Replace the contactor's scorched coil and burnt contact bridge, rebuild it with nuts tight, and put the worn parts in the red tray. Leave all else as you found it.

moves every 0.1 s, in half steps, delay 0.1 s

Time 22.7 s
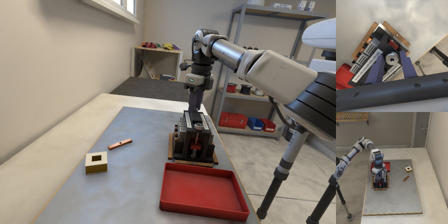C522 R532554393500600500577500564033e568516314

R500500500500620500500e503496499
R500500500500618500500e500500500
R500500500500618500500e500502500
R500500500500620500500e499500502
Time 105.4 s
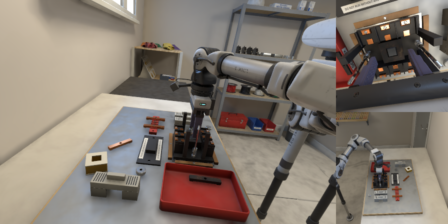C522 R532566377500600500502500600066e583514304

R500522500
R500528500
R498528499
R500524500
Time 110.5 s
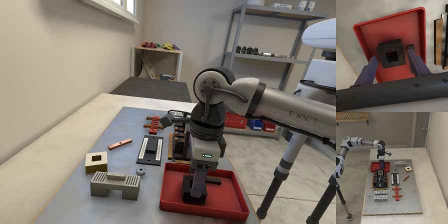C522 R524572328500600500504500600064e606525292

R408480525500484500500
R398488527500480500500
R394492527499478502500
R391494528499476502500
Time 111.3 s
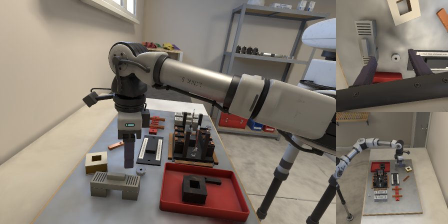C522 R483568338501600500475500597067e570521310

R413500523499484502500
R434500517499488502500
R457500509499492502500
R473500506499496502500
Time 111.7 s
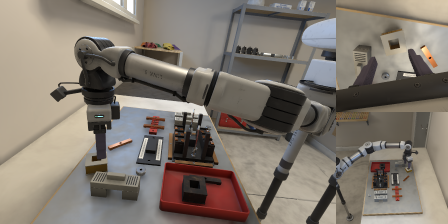C522 R466568343501600500465500594067e554522326

R486502502
hold
hold
hold
hold
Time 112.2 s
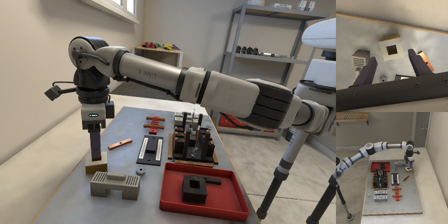C522 R463568344500600500464500593067e551523330

hold
R498500499
hold
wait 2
R501524498500502500500
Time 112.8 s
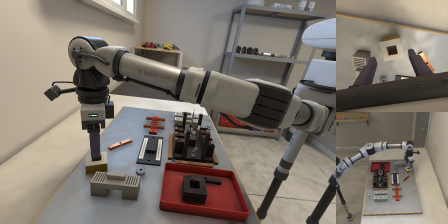C522 R463568343500600500464500593067e551523330

R501548498
R498552499500502500500
R499538502
R500520500
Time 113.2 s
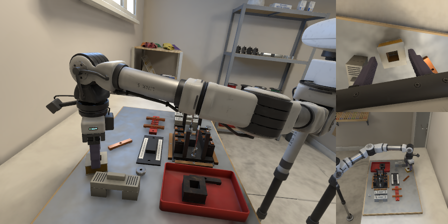C522 R463578343500600500465500594067e551527328

hold
hold
R500498500500500500475
hold
hold
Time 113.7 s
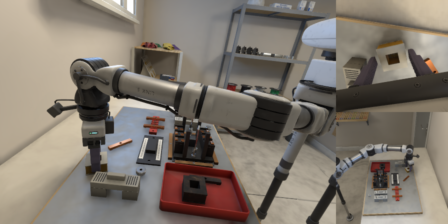C522 R463578343500600500465500594067e551527328

hold
hold
hold
hold
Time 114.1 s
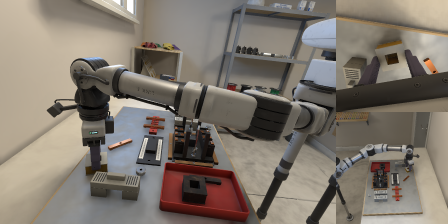C522 R463578343500600500465500594054e551527328

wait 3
R500462500
R504424502
R522402514500506500500
R548404526500510500500
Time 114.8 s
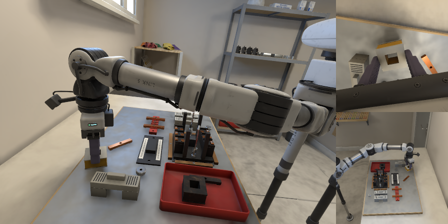C522 R464568344500600500465500594054e552521329

R572426534500514500500
R592452543500514500500
R603472550501516498500e558486443
R606484551501516498500e553492449
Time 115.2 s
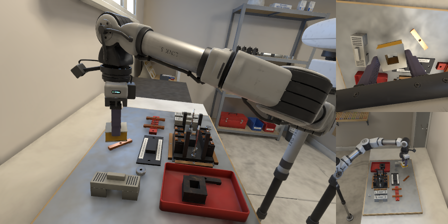C522 R480554352499600499475500597054e564514319

R606492551501516498500
R604498551501516498500
R604502551501516498500
R606504551501516498500
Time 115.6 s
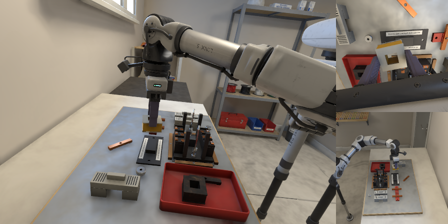C522 R499553361499600500486500599054e572512312

R608508552501516498500
R604516551501514498500
R585522540501512498500
R563526530501508498500
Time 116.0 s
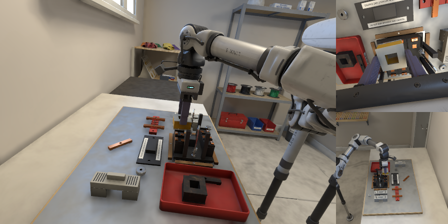C522 R524555374499600499498501600054e582512306

R538526519501504498500
R517522510501502498500
R507512503
hold
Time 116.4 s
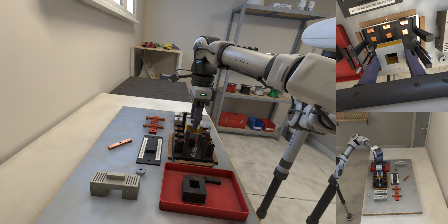C522 R531561377500600500501500600054e582513304

hold
hold
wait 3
R500516500
R500534500500502500500
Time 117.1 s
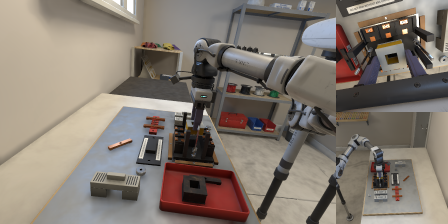C522 R531561377500600500501500600054e582513304

R500548500
R500552500
R501544498
R501530498
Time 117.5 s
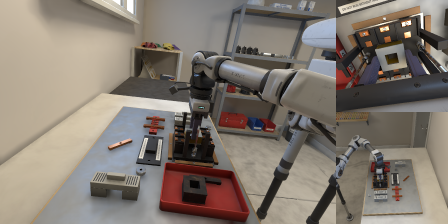C522 R531572377500600500502500600054e582519303

R500514500
hold
hold
R500504500500500500510
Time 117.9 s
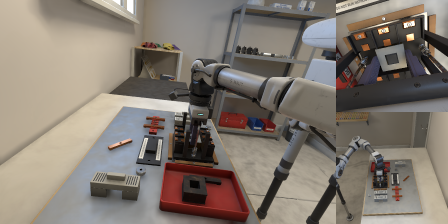C522 R531574377500600500502500600054e582519303

hold
hold
hold
hold
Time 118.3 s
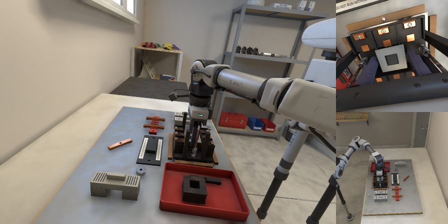C522 R531575377500600500502500600064e582520303

hold
R500474500
R500444500
R500416500e502470510
R497402503500502500474
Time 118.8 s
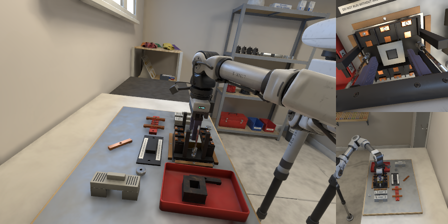C522 R531567377500600500502500600064e582517303

R482418521500520500500
R464444541498542499500
R445474559498562499500
R432494570500572500500
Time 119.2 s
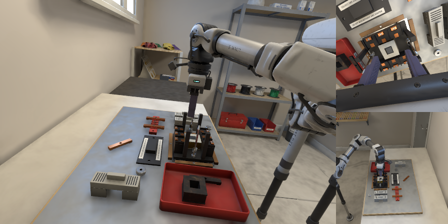C522 R524551385500600500530500595040e573511312

R427504575500580500500
R428510578500584500500
R429522576502586501500
R431534572501586503500e445510570
